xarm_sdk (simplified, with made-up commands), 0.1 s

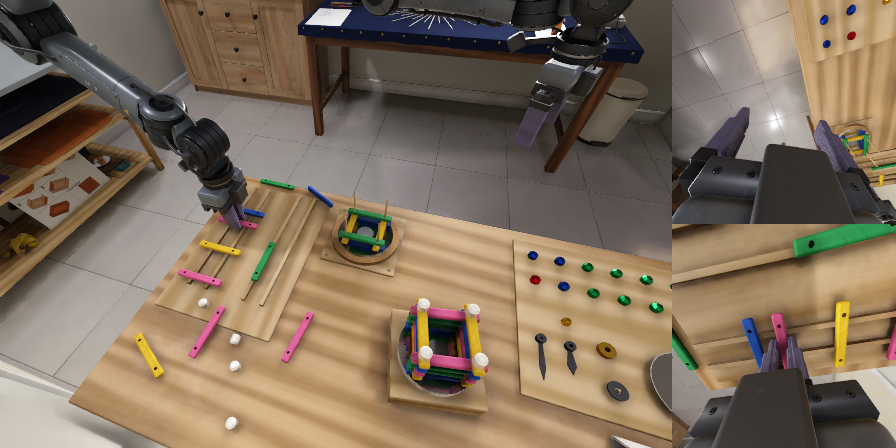R 197 -198 28, 0 0 -100, 46 -89 0, 13. L 594 270 220, 0 0 -100, 0 -100 0, 94. Base. Camera 705 -351 556, -48 44 -76, 70 71 -3
right.set_servo_cartesian([197.3, -197.9, 27.8, -179.9, -0.1, 27.6])
right.set_gripper_position(119)
left.set_servo_cartesian([593.7, 269.5, 219.7, -180.0, 0.0, 0.0])
left.set_gripper_position(850)
base.move(0.0, 0.0, 0.0)

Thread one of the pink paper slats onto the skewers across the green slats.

right.set_servo_cartesian([208.4, -189.0, 39.8, -179.9, -0.1, 32.1])
right.set_gripper_position(92)
base.move(0.0, -0.1, 0.0)
